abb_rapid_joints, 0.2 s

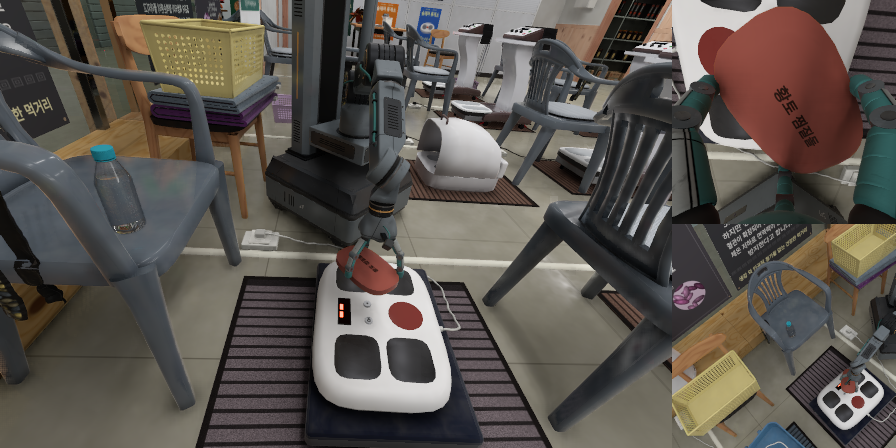R joints 47 66 64 -14 50 103, 510 -489 275, 7 -9 -99, -95 -30 -4, 136, tips 0 -75 148, 66 38 147, -66 40 148. Torso joints 12. Camera 793 -1026 799, -50 65 -57, 75 65 9
MoveAbsJ [47.3,66.2,64.2,-13.6,50.1,102.6], vmax, fine, tool0;
g_MoveTo 135.9;
Set_thumb [0.0,-74.9,148.1];
Set_index [65.6,37.7,146.8];
Set_middle [-66.0,40.0,148.1];
Set_torso [11.8];

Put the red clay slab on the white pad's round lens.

MoveAbsJ [42.5,73.2,56.0,-14.2,50.7,104.5], vmax, fine, tool0;
g_MoveTo 121.1;
Set_thumb [2.0,-39.9,151.1];
Set_index [10.9,6.4,142.7];
Set_middle [-18.0,20.0,150.0];
